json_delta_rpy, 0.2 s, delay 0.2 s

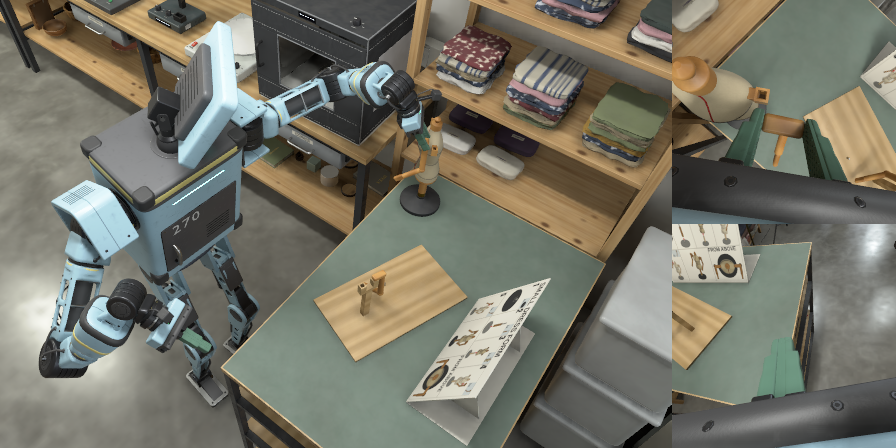R 425 -260 304, 74 34 -58, 41 -91 0, 0. L 416 597 376, 41 28 -87, 57 -82 0, 41. Base. Camera 1035 -536 1534, -40 48 -78, 74 67 3

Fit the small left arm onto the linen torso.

{"left": {"position": {"x": 0.0, "y": 0.8, "z": 0.1}, "grip": 0.28}}
